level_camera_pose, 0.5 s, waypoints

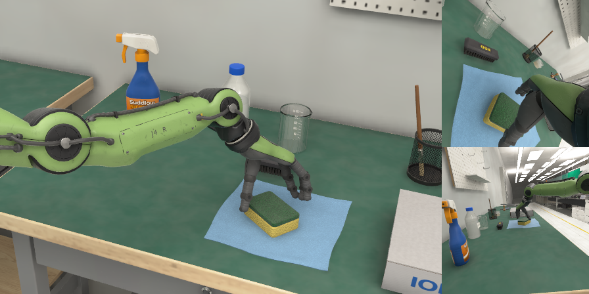R 121 628 925, 11 96 -24, 90 0 44, 96, tips 15 -12 123, 21 102 125, 4 107 125, -13 107 121. Camera 674, 2 49 87, 100 -4 0
R530657481511596476590500544096t500500500i500500500m500500500r500500500

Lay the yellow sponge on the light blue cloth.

R523638477508596475596500530096i500503499r501500500
